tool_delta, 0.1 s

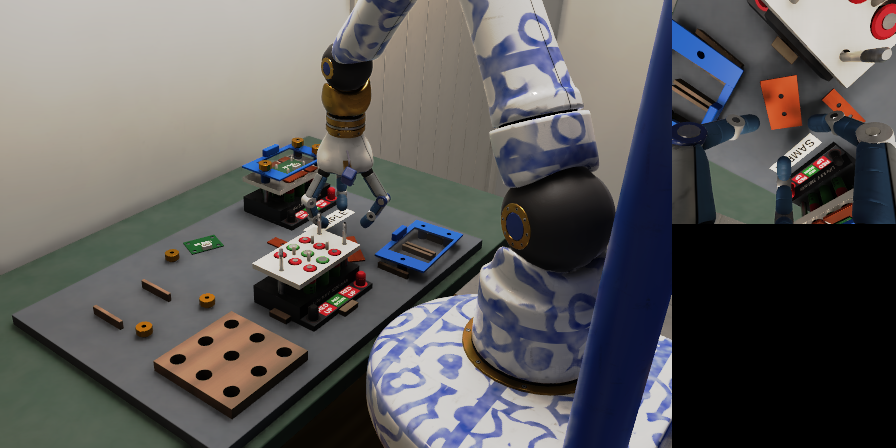R 21 562 1040, 0 100 0, -89 0 45, 59, tips 0 -38 140, 33 19 139, -32 19 140. Base. Camera 630, 1 48 88, 100 -2 0

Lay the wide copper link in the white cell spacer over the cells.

R499501513500501486499t500500499i500500500m500500500 B500500500
